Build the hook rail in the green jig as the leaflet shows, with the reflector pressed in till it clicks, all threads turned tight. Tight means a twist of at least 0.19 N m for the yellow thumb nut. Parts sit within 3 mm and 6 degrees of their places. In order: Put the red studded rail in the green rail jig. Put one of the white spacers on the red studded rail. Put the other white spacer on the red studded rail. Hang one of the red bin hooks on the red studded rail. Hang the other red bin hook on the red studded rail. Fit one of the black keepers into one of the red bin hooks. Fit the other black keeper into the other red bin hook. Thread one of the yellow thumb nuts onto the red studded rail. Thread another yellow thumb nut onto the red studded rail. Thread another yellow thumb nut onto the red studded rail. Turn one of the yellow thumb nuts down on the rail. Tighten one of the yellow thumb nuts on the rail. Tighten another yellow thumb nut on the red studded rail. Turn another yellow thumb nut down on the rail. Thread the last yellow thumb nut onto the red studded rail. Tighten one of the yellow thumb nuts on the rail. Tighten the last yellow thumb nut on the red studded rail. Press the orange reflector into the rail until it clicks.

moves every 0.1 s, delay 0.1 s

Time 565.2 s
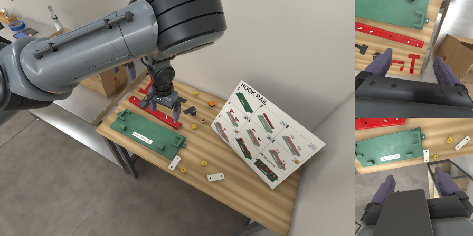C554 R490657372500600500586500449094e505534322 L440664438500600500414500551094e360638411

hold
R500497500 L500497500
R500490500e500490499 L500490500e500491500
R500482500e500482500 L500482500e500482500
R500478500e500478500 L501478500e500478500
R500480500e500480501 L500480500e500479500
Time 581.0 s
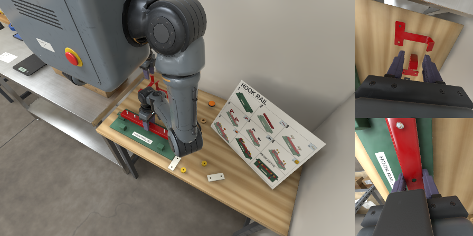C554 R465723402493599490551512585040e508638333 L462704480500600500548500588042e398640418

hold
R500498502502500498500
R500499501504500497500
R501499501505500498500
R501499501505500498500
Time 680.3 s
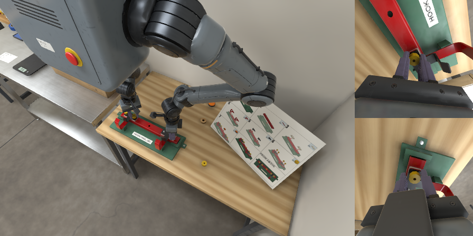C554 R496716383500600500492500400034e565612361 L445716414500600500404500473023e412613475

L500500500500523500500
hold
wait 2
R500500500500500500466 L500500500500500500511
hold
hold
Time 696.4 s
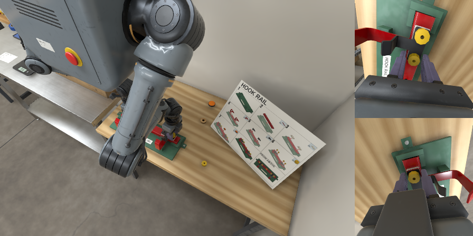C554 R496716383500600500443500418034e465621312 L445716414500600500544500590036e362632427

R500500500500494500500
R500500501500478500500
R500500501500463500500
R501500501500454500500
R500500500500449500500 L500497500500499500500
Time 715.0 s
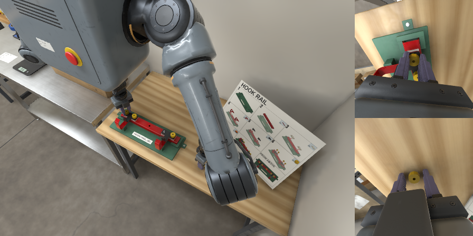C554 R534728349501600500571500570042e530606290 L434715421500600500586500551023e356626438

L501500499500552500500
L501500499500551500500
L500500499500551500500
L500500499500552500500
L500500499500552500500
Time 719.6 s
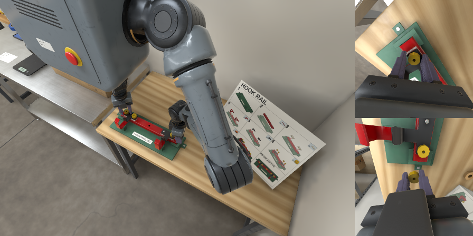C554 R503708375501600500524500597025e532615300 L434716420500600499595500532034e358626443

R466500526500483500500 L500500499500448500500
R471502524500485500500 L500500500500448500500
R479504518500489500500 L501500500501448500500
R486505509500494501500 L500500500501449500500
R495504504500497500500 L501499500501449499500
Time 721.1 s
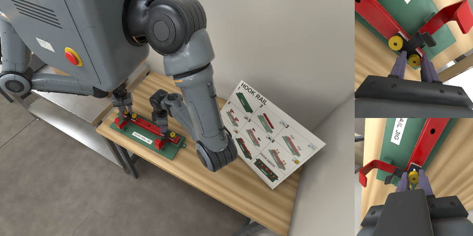C554 R485710389500600500492500600025e529628317 L434716420500600500402500479034e356627392

L500500500500457501500
L500500500501470500500
L499500500501487500500
hold
L500500501
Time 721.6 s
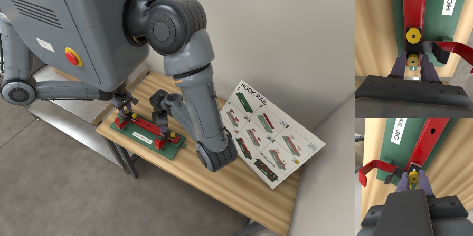C554 R485710389500600500492500600025e529628317 L434716420500600500436500423034e364626380

hold
R500501500 L500500500500500500500
R500505501 L500500500
R501507501
R501507501
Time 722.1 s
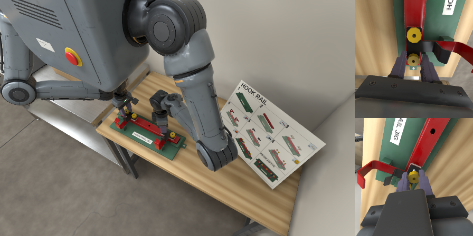C554 R485711390500600500492500600025e529628318 L434716420500600500436500423034e364626380

R500506500
R500506500
R500505500
R500504500500500501500
R500503500500509501500
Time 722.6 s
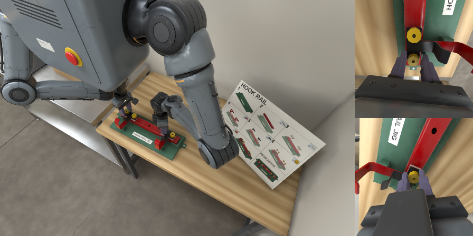C554 R485715390500600500492500600025e531628320 L434716420500600500436500423034e364626380

R500501500500524500500
R500500500500537500500
R500500500500545500500
R500500500500548500500
R500500500500549500500
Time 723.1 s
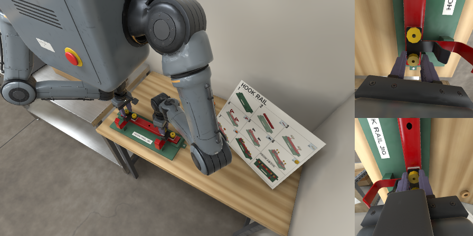C554 R485715390500600500551500586025e525628315 L434716420500600500436500423034e364626380

R500500500500549500500
R500500500500549500500
R500500501500549500500
R500500501500549500500
R500500501500548500500
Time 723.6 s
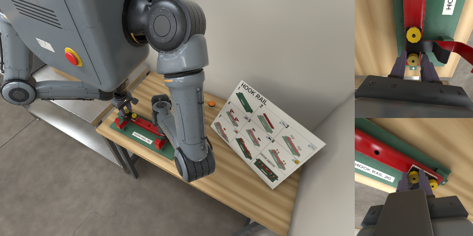C554 R485715390500600500600500508025e513628310 L434716420500600500436500423034e364626380

R500500501500549500500
R500500501500549500500e464500498
R500500501500549500500
R500500501500548500500
R500500501500548500500
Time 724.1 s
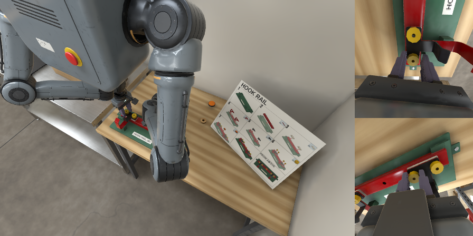C554 R485715390500600500564500423025e496628309 L434716420500600500436500423034e364626380

R500500501500549500500
R500500501500549500500
R500500501500546500500
R500500500500541500500e463491511
R500500500500529500500e481494506
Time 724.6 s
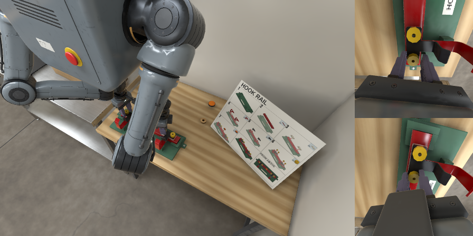C554 R485715390500600500477500403025e471625314 L434716420500600500436500423034e364626380

R500500500500512500500
R500500500500502500500
hold
hold
R500500500500500500510 L500500500500500500466
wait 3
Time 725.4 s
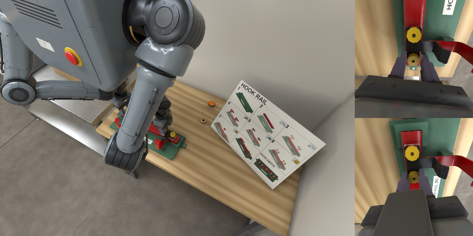C554 R485715390500600500459500409025e466623316 L434716420500600500436500423034e364626380

hold
hold
hold
hold
R500499500500491500500
R500499500500475500500
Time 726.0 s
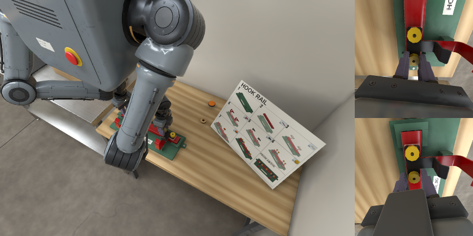C554 R485715390500600500459500409035e466623316 L434716420500600500436500423023e364626380

R500500500500462500500 L500500500500509500500e493502510
R500501500500454500500 L500500500500525500500
R500500501500451501500 L501500500500539500500
R500500500500450501500 L501500500500547500500
R500500500500450500500 L501500500500552500500
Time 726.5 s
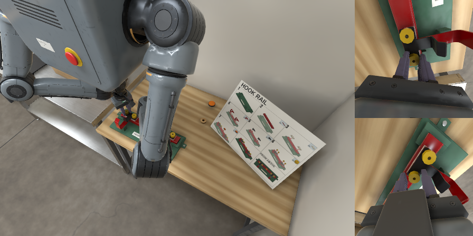C554 R485715390500600500531500405035e486628311 L434716420500600500414500449023e359627387

R500499500500450500500 L501500500500553500500
R500499501500450501500 L501500500500552500500
R500500500500450501500 L501500500500552500500
R501500500500450501500 L501500500500552500500
R501500500500450501500 L501500501500552500500
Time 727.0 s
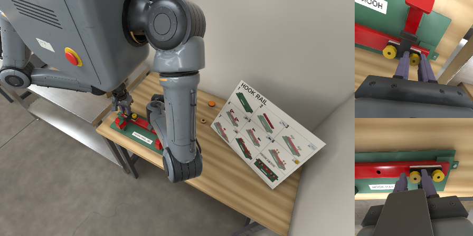C554 R485715390500600500596500473035e507629310 L434716420500600500411500546023e352627403

R500500500500450500500 L501500500500552500500
R500500500500450500500 L501500500500552500500e499501533
R500499500500451501500 L501500500500552500500
R500499500500451501500 L501500500500552500500
R500500500500450500500 L502500500500552500500
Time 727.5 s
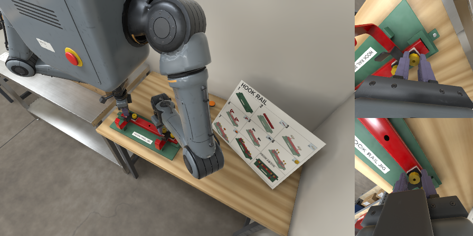C554 R485715390500600500576500565035e520628313 L434716420500600500491500600023e350627419

R501501500500450500500 L502500500500552500500
R500500499499450501500 L502500499500552500500
R500500499499450501500 L502500499500552500500
R500500500500451500500 L501500499500552500500
R501500500500450500500 L501500499500552500500
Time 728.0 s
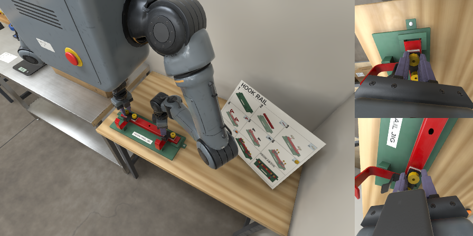C554 R485715390500600500489500599035e531629321 L434716420500600500580500560023e355626437

R500500500500450501500 L501500499500552500500
R499501499499450501500 L501500499500552500500
R500501499499450500500 L501500499500552500500
R499500500500450500500 L500500499500552500500
R500500499500450500500 L500500499500551500500
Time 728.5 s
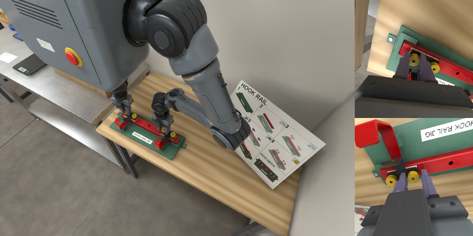C554 R485715390500600500411500546035e543628335 L434716420500600500593500464023e365623455

R500500499499450500500 L500500499500551500500
R500500500499450501500 L500500500500552500500
R500500500500450501500e512492527 L499500500500552500500
R500500499500450500500 L499500500500552500500
R498500500500450500500 L499500500500552500500
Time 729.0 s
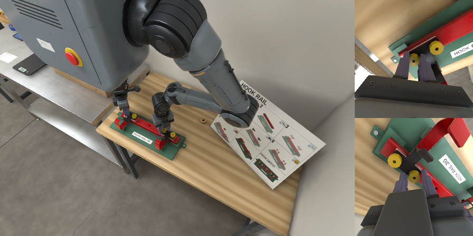C554 R485715390500600500412500452035e552624352 L434716420500600500520500402023e377619468

R499500501500450500500 L499500501500552500500
R500500500499450500500 L499500501500552500500
R499500500499453500500 L499500501500552500500
R500500500500458500500e503491523 L499500501500552500500
R500500500500470501500 L500500502500549500500
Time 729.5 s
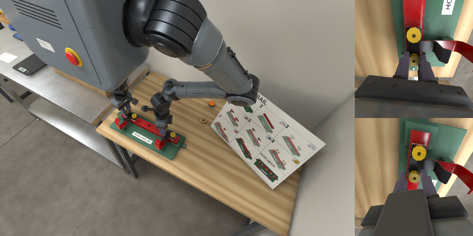C554 R485715390500600500489500401035e556619369 L434716420500600500427500431023e392612478

R499500500499487501500 L500500502500543500500
L500500502501530500500e518493504
L500500501501514500500
R500500501
hold
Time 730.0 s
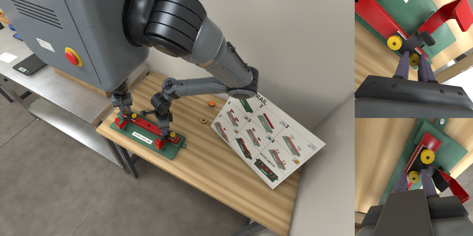C554 R485715390500600500517500401035e556617373 L434716420500600500400500491023e404607481

hold
R500500500500500500465 L500500500500499500511
hold
hold
hold
hold
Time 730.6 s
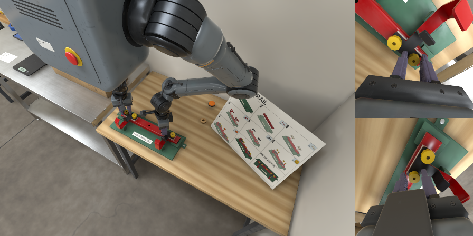C554 R485715390500600499516500401035e556617373 L434716420500600500400500491034e404607481

hold
hold
hold
hold
hold
